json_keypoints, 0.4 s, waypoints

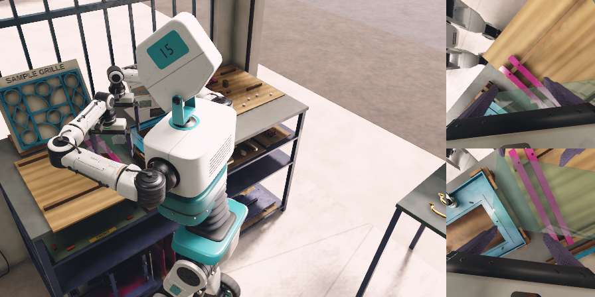R 520 -209 116, -3 3 -100, 89 46 -1, 127. L 435 -41 114, 0 -2 -100, 89 46 -1, 127. Base. Camera -466 898 1123, 32 -72 -61, -90 -43 4
{"right": {"points": [523.6, -213.2, 236.4, 454.7, -243.0, 117.3, 585.7, -175.8, 115.7]}, "left": {"points": [435.3, -39.0, 233.6, 500.6, -8.0, 112.9, 369.8, -75.0, 114.4]}, "base": [0.0, 0.0, 0.000]}

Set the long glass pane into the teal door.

{"right": {"points": [534.5, -238.0, 237.9, 472.4, -278.5, 118.2, 583.7, -182.3, 118.4]}, "left": {"points": [422.5, -101.3, 238.7, 486.3, -63.4, 119.2, 372.3, -155.9, 119.1]}}
